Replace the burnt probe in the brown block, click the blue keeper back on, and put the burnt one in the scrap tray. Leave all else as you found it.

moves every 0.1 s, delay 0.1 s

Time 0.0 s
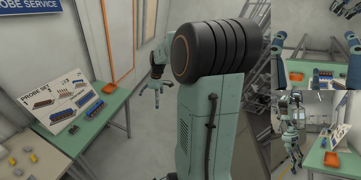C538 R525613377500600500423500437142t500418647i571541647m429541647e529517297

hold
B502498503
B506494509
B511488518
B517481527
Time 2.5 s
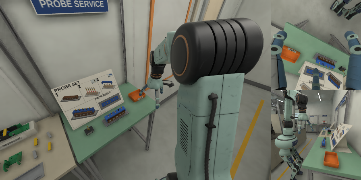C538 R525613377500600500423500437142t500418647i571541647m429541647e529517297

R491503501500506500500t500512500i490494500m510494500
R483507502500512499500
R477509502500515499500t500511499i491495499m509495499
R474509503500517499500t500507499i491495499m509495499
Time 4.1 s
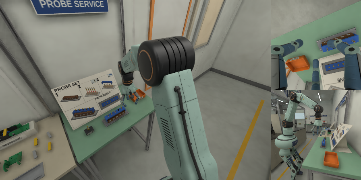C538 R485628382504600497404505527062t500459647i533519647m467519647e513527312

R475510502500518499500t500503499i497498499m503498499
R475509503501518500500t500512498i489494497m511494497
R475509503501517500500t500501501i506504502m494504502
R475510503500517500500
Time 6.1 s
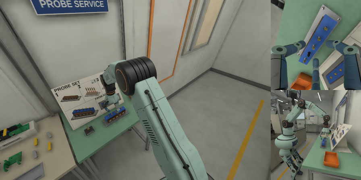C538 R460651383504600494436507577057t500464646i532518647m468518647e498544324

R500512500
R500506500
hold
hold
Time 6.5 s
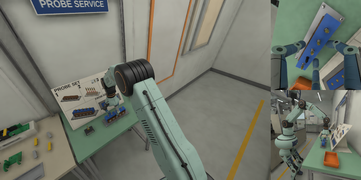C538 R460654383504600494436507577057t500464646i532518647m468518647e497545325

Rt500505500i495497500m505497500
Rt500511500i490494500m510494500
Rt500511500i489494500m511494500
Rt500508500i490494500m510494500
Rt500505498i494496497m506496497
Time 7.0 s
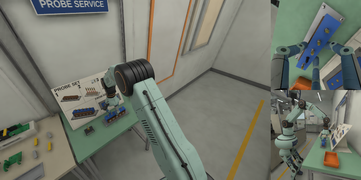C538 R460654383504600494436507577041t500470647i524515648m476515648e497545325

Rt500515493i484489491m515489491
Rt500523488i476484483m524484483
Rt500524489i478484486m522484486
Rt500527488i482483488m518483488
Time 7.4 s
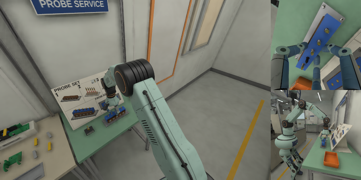C538 R460654383504600494436507577029t500471646i514513642m486513642e497545325

Ri487483491m513483491
Rt500525489i488482491
Rm512482491
hold
Ri489481490m511481490
hold
Rt500526489i490481491m511481491
hold
Rt500527488i491481491m510481491
hold
Ri492480491m508480491
hold
R501497500
R501495499t500528487i493480492m507480492
R500493499
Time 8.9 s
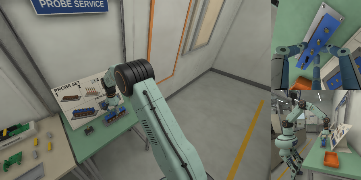C538 R460654383504600494436507577029t500470647i515512644m485512644e497545324

R501490499i494479492m506479492
R501487500t500527488i481486486m519486486
R500484501
R499481500
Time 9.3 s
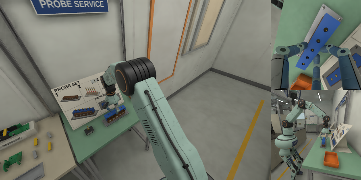C538 R460648383504600495436507577026t500470646i511512642m489512642e498543323

R500481500t500526489i485485489m514486490
R500485500
hold
hold
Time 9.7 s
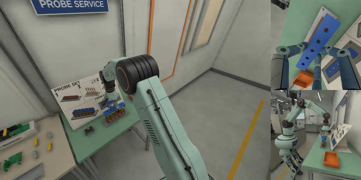C538 R460642383504600495436507577024t500470646i509512641m491512641e499540321

hold
hold
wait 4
R506500493500500499500
R512499485499500498500
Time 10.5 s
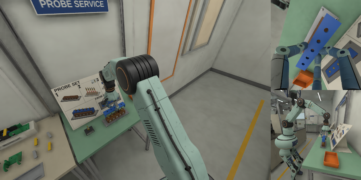C538 R461642381505600494436507577024t500470646i509512641m491512641e500539320

R518497477498500498500
R523499472497500497500
R523509473497500497500
R518521479497500497500
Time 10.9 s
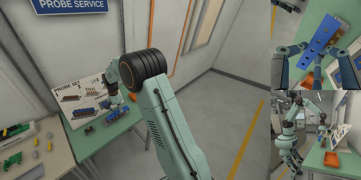C538 R470644371508599491436512576024t500470646i509512641m491512641e503533315

R510528488
R503530496
R500525499
R500518500
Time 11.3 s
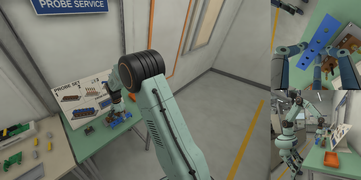C538 R473656367510599489437515576024t500470646i509512641m491512641e501537318

R500513500
R500510500
R500507500
hold
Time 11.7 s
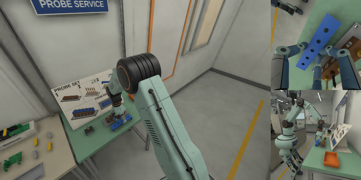C538 R473660367510599489437515576024t500470646i509512641m491512641e500539320

hold
Rt500514496i493493496m507493496
Rt500499500i499500500m501500500
Rt500498500i502501500m498501500
Rt500496499i504502500m496502500
Rt500491500i516506503m484506503
Rt500488499i523509504m477509504
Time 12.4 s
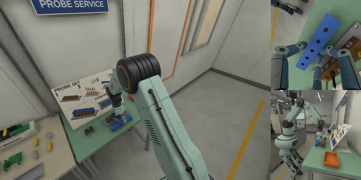C538 R473660367510599490437514576030t500466646i511514641m489514641e500539320

Rt500494500i520506504m480506504
Rt500501500i512502503m489502502
Rm495500501
hold
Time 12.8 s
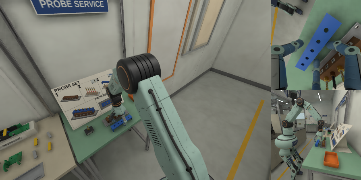C538 R473660367510599490437514576061t500460646i532520646m468520646e500539320

hold
hold
R501484499502500502500t500512500i490494500m509494500
R501468500505500505500
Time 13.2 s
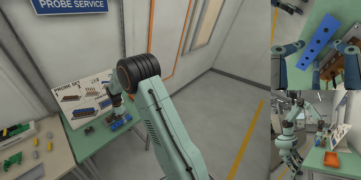C538 R473658367509599491437513576058t500464647i532519647m468519646e502537318

R500461505507500506500t500512500i490494500m509494500
R496462514507501506500t500512500i490494500m510494500
R491476528504501504500t500505500i494496500m509495500
R487492538t500505500i496497500m504498500
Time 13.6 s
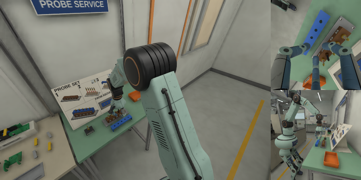C538 R471643374500600500437500577029t500479647i520511647m480511646e506530314

R488501536t500503500i496498500m504498500
R491503526t500503499i496498499m502499499
R495501513t500507497i491495496m508495496
Rt500502499i498499499m502499499
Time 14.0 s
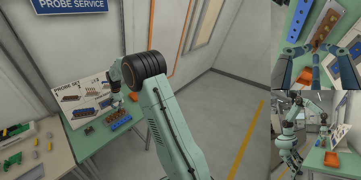C538 R467643385501600499437501577019t500483646i515509646m484509645e503537320

R500500500t500504499i495497498m505497499
Rt500505498i494496497m506496498
R500502500t500497502i503502502m498501502
R500509500t500495502
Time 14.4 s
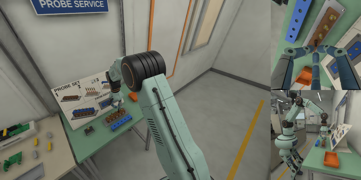C538 R467644386500600500437500577008t500487644i510505643m490506644e503537320

R499517500
R499518501500499501500
R499515501
R500509500
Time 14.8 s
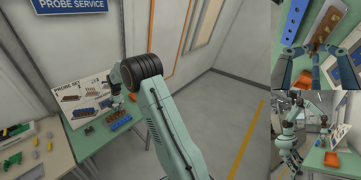C538 R466651386500600500436500577020t500482647i515509647m485509646e502540323

hold
hold
hold
Rt500505500i496497500m504498500
hold
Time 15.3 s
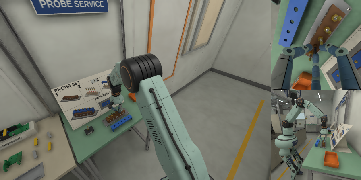C538 R466651386500600500436500577019t500482647i515509647m485509646e502541323

Rt500505500i496497500m504498500
Rt500505500i496498500m504498500
Rt500505498i493496497m506496497
Rt500502500i498499500m502499500
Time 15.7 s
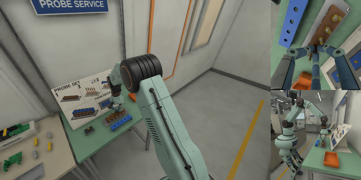C538 R466651386500600500436500577006t500489646i510505646m490506646e502540323

Rt500505498i493496497m506496497
Rt500507497i492495496m508496496
hold
Rt500505498i494496497m506497497
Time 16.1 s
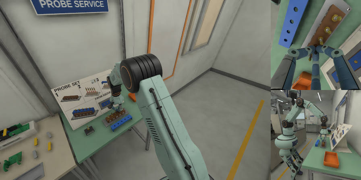C538 R466651386500600500436500577003t500490646i508504646m492505646e502540323

Rt500504498i495497497m505497497
Rt500503499i496498498m504498498
Ri497498498m503498499
R500495500t500502499m502499499
R500487500t500502499i498499499
R501480498t500501499m502499499
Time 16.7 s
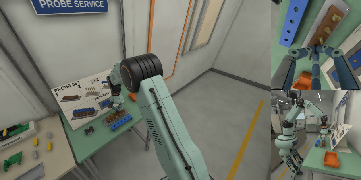C538 R467649386500600500436500577004t500490646i508505646m491505646e503539322

R500476495i499499499m501499499
R499481484
R496491468t500502499i498499499m502499499
R490498459t500503498i496498498m504498498
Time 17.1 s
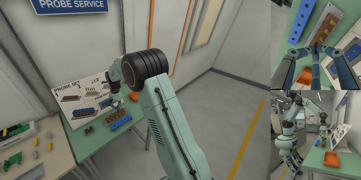C538 R466641378499600500436500577005t500490646i509505646m491505646e504533315

R483500459t500504498i495497497m505497497
R477501462t500504498
R471501465t500505498i494496497m506496497
R468501466m507496497
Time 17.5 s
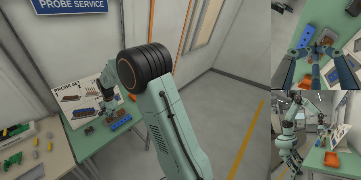C538 R456642361500600500436500577004t500490646i508505646m491505645e502529307

R469503467t500506498i493496497
R474509471t500505498
R482519480t500504498i495497497m505497497
R489524488t500503499i496498498m504498498
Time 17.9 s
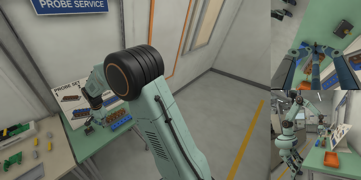C538 R445646349500600500436500577003t500490646i508505646m492505646e496530304

R495522496t500502499i498498499m502499499
R499515499t500501499i499499499
R500507500500500500500t500501499m501500499
Ri499499499
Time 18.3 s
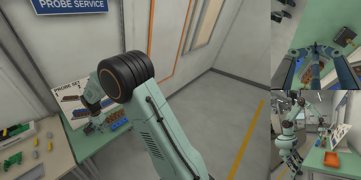C538 R444653348500600500436500577005t500489646i509505646m491505646e493533305

hold
Rt500503498i497498498m503498498
R501501500501500501500t500504498i495497497m505497497
R502503499502500502500
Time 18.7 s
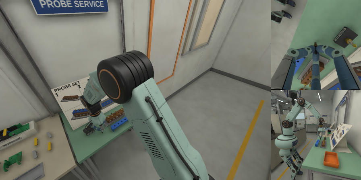C538 R444653348499600500436499577004t500490646i509505646m491505646e493533305

R502504499501500502500t500505498i493496497m506496497
R500503500t500506497i493496496m507496496
R500502500500500501500
R500501500m507496497
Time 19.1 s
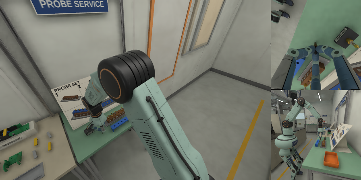C538 R444655347497600501436497577003t500490646i508504646m491505645e493532305

Rt500505498i494496497m506496497
hold
Ri495496497
Rt500502499i497498499m503498499
Rt500500499i500500499m501500500
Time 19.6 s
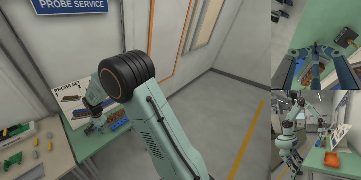C538 R444655348497600502436497577005t500489646i509505646m491505646e493532305

Rt500498500i502501500m498501500
Rt500496500i504502500m496502500
Rt500493500i506504500m494504500
Ri506504500m494504500
hold
Rt500498501
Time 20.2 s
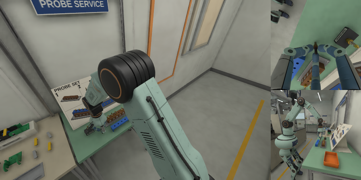C538 R444655348497600502436497577018t500483646i514508646m485508646e493532305

hold
Ri501500501m500500501
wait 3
R500491500
R499481500
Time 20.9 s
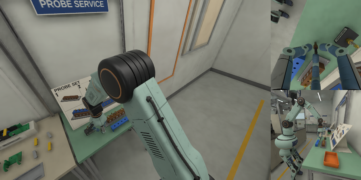C538 R444654347497600501436497577021t500481647i516509647m484509647e494532305

R496474500
R491474501500500499500
R479485504
R467497506499500499500
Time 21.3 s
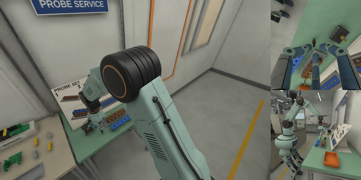C538 R441644348497600502436497577021t500481647i516509647m484509647e494530303

R461503507499500498500
R463504506
R471504505499500499500
R479503503
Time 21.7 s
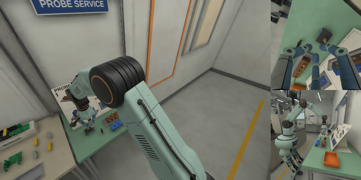C538 R425645350500600500436500577021t500481647i516509647m484509647e485539306

R489501502
hold
R500500500
hold
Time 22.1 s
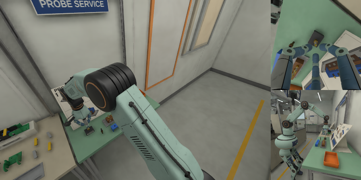C538 R421645351500600500436500577021t500481647i516509647m484509647e483541307

R500502500
R500509500
R500517500
R500518500500501500500
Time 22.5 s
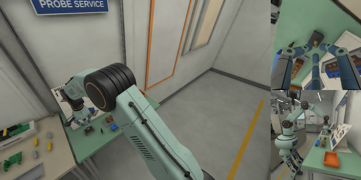C538 R421648351500600500436500577021t500481647i516509647m484509647e482542308

R500515499
R500509500
R500503500
hold
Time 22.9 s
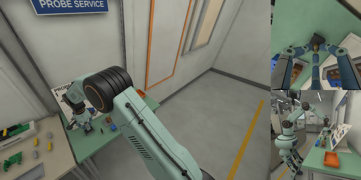C538 R421653351500600500437500577021t500481647i516509647m484509647e481544309

hold
Rt500506500i495497500m505497500
hold
Rt500506500i495497500m505497500
Rt500503499i496498498m504498498
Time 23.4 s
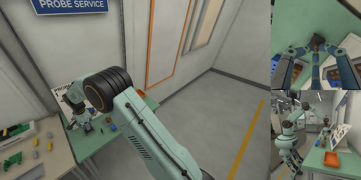C538 R421653351500600500437500577012t500486647i513507647m487507647e481544309

Rt500508496i490494494m510495494
Rt500503499i496498498m504498498
Rt500506497i492496496m508496496
Rt500509495i488493493m512493493
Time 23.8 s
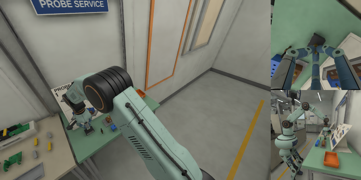C538 R421653351500600500437500577004t500490646i509505645m491505645e481544309

Rt500510495i487493493m513493493
Ri489494493m511494493
Rt500508496i489494494m510494494
R500495500t500507496i490495494
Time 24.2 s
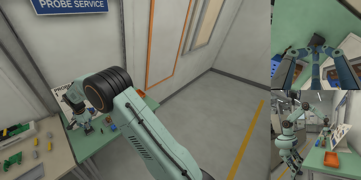C538 R421653351500600500437500577002t500491645i508504645m492504645e481544309

R500487500t500507497i491495495m509495495
R500481500t500506497m508495495
R500477500i492495496m508496496
R502472501i492496496
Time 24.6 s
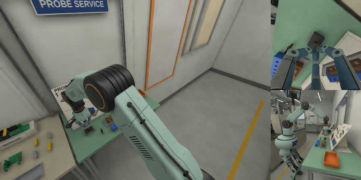C538 R421647351500600500437500577003t500490646i508504645m492504645e483541307

R505463504t500506497i493496496m507496496
R515467512t500505497
R529480522m506496496
R539492529t500504498i494497497m506497497
